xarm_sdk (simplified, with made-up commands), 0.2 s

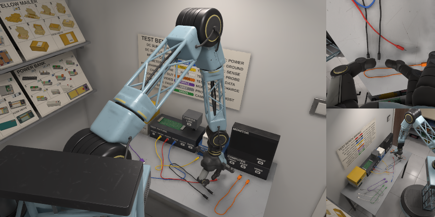R 470 -346 66, 0 -1 -100, 74 -67 1, 22, tips 0 -24 157, 30 125 157, 0 22 160, -30 125 157. Base. Camera -402 -237 975, 85 12 -52, 15 -99 2
arm.set_servo_cartesian([470.0, -345.9, 66.1, 179.4, 0.3, 47.6])
arm.set_gripper_position(122)
arm.move_thumb(0.0, -23.5, 157.4)
arm.move_index(30.3, 124.6, 157.0)
arm.move_middle(0.0, 21.7, 160.2)
arm.move_ring(-30.3, 124.6, 157.0)
base.move(0.0, 0.0, 0.0)

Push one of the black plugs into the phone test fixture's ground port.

arm.set_servo_cartesian([472.1, -343.1, 47.5, 179.4, 0.3, 47.9])
arm.move_thumb(0.0, -23.4, 157.5)
arm.move_index(30.3, 124.5, 157.0)
arm.move_middle(0.0, 22.1, 159.4)
arm.move_ring(-30.3, 124.3, 156.5)
base.move(0.1, 0.0, 0.0)
